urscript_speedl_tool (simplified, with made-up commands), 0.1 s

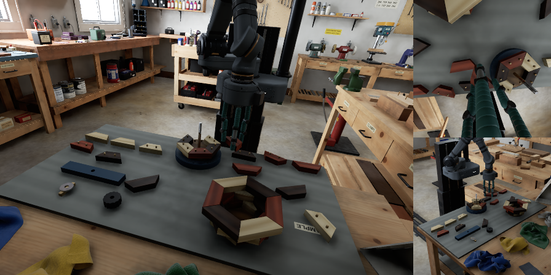R 113 341 635, 0 100 -1, -90 0 -43, 52. Base. Camera 459, 4 47 88, 100 -8 0

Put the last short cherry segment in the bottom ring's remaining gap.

speedl(in_tool([-0.154, 0.032, -0.001, 0.01, 0.04, 1.66]), a=5)
rq_move(170)
set_base([0.000, 0.000, 0.00])
